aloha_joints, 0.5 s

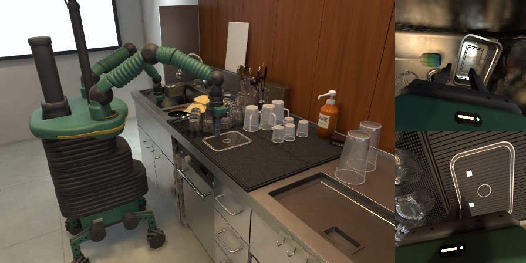R joints 26 49 -16 70 13 64 137, 508 -510 285, -1 0 -100, 1 -100 0, 7. L joints 17 59 -5 85 -4 32 -26, 532 406 114, 2 13 -99, 16 98 13, 50. Torso joints 540. Base. Camera -88 -1542 835, 40 82 -41, 89 -45 -4
[0.299, 1.033, -0.090, 1.480, -0.070, 0.565, -0.447, 0.46, 0.451, 0.847, -0.280, 1.213, 0.229, 1.114, 2.395, 0.06, 0.540, 0.000, 0.000, 0.000]

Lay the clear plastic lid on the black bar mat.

[0.298, 1.033, -0.090, 1.479, -0.070, 0.566, -0.446, 0.46, 0.450, 0.857, -0.279, 1.211, 0.232, 1.106, 2.394, 0.00, 0.540, 0.000, 0.000, 0.000]
